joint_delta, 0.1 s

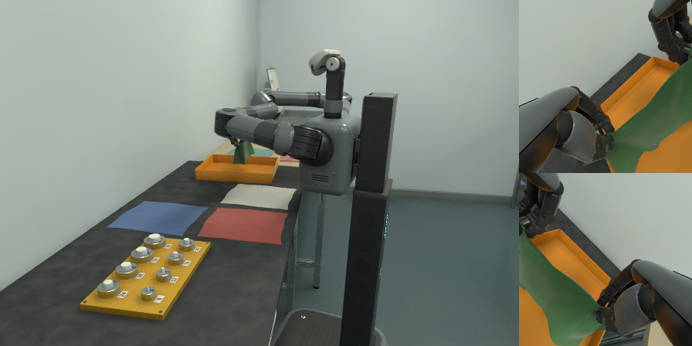R joints 39 104 -29 116 103 -55 7, 549 -350 168, 0 0 -100, 91 41 -1, 0, tips 17 42 122, 24 58 125, 6 59 124, -13 53 121. L joints 98 17 -71 97 61 -100 103, 504 -182 167, 0 0 -100, -99 -12 0, 0, tips 17 -43 121, 25 -58 124, 6 -58 124, -13 -54 121. Torso joints 565. Base. Camera -244 1351 523, 37 -88 -28, -92 -39 2

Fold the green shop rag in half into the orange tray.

R479501487511482531504501t503519492i499486494m500494498r500500500 L482499481510482514513500t502482492i499513495m500507497r500500500 B500500500
